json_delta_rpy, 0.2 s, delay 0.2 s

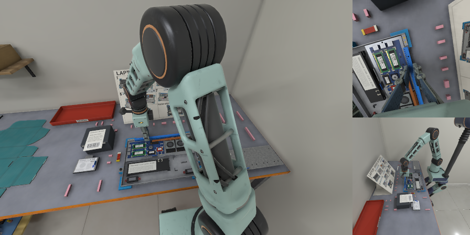R 449 215 833, 0 -1 -100, 100 1 0, 13. Base. Camera 1 123 1383, 71 -10 -69, -14 -99 0

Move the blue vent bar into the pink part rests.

{"arm": {"position": {"x": 3.5, "y": 6.5, "z": 13.2}, "grip": 0.00}}
